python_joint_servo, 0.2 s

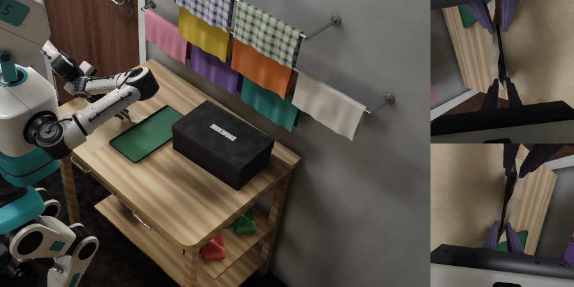R joints 110 14 -119 123 57 -73 28, 454 -41 38, 59 0 -81, 81 -1 59, 21. L joints 92 33 -101 129 48 -86 10, 461 98 47, 59 0 -81, -81 0 -59, 21. Torso joints 276. Base. Camera -542 -1353 1480, 55 46 -70, 69 -72 7
right.servo_j([1.916, 0.250, -2.071, 2.150, 1.001, -1.280, 0.493])
right.gripper.move(0.021)
left.servo_j([1.599, 0.581, -1.766, 2.254, 0.845, -1.509, 0.174])
left.gripper.move(0.021)
torso.move(0.276)
base.move(0.000, 0.000, 0.000)

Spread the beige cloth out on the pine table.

right.servo_j([1.942, 0.250, -2.038, 2.211, 1.035, -1.323, 0.525])
left.servo_j([1.610, 0.579, -1.748, 2.319, 0.868, -1.561, 0.215])
